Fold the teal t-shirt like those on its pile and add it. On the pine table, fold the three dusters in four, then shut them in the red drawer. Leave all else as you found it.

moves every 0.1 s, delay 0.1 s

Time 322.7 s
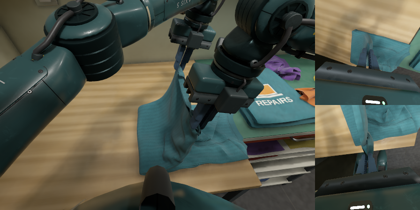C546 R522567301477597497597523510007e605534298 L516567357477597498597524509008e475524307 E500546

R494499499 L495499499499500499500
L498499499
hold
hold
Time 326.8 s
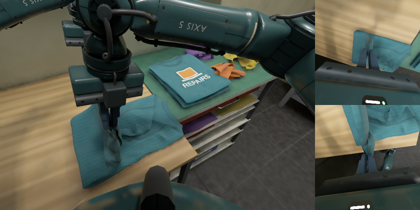C546 R475566302481598489586522546007e558530314 L449566352480597490586522545008e408525305 E500546

R482500496500495500500 L474500492499495500500 B499495476
R482500496500496500500 L475499491499495500500 B499495477
R483500496500496500500 L475499491500496500500 B499495478
R484500495500496500500 L476500491500496500500 B499494478
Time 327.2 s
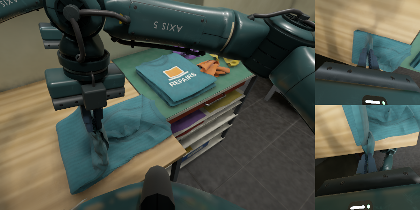C546 R467566301481597488583523552007e549529314 L437566348481597488582522552008e399525300 E500546

R484500495500495501500 L477500491500495500500 B499495478
R485500495500496501500 L478500491500496500500 B499495479
R485500495500496500500 L478500491500496500500 B499495480
R486500495501496500500 L480500491500496501500 B499495481
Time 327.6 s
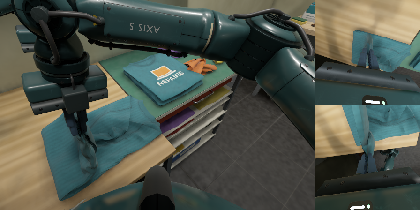C546 R460566298481597486579523557007e542529312 L427566344482598487579522557008e391527294 E500546

R487500495501496500500 L481499491500496501500 B499496482
R487500495500497500500 L482500491500497500500 B499496483
R487500495500497500500 L482500491500497500500 B499496483
R489500495500497500500 L484500492499497500500 B499496484
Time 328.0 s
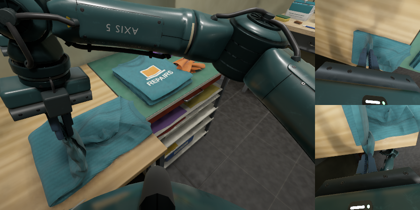C546 R454566296483597486576522562007e535528310 L418566340483598486576522562008e386527288 E500546

R491500496500497500500 L486499492499497500500 B499497486
R491500496500497500500 L487500492500497500500 B500497487
R491500496 L488500493 B500497488
R493500497500498501500 L489500495500498500500 B499498490
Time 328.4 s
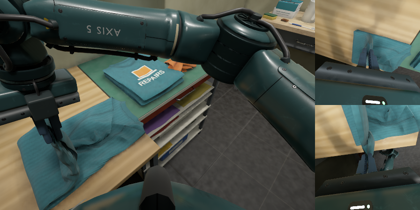C546 R449566294484598485573522565007e530528309 L412566336483597485573522565008e382528283 E500546

R493500497 L490500495 B499498491
R493500497500499500500 L491500495500498500500 B500498492
R495500498500498500500 L494500496 B500498493
R497500498 L495500497500499500500 B500499494
